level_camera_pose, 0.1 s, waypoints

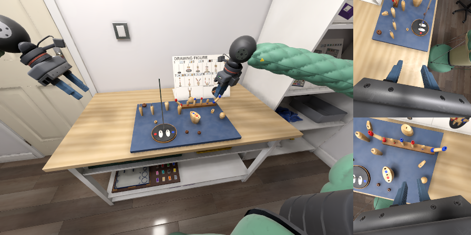R 211 301 540, -13 97 20, 83 0 56, 26. L -355 222 410, 50 86 8, 15 0 -99, 49. Camera 485, 0 65 76, 100 0 0
R553575385487597520583500556026 L411555352550586508515500401049

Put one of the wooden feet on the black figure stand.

R552580388491594534596500528023 L411555352550586508516500401049
